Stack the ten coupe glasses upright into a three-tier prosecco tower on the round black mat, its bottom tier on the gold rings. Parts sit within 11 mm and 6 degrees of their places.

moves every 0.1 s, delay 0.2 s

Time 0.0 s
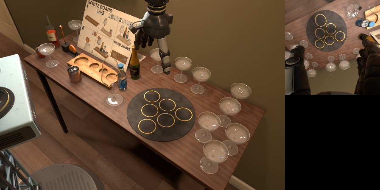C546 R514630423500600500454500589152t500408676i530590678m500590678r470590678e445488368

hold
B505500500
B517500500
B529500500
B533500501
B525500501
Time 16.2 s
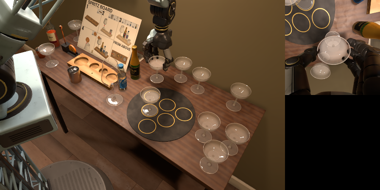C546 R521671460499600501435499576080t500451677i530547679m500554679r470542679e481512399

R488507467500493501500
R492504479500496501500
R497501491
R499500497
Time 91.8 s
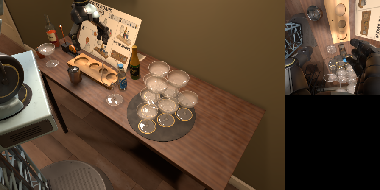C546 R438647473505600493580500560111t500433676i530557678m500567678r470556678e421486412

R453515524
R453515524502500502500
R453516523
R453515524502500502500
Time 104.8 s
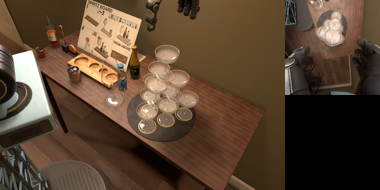C546 R525587416501600501580499560130t500422676i530576678m500575678r470575678e426476372

done
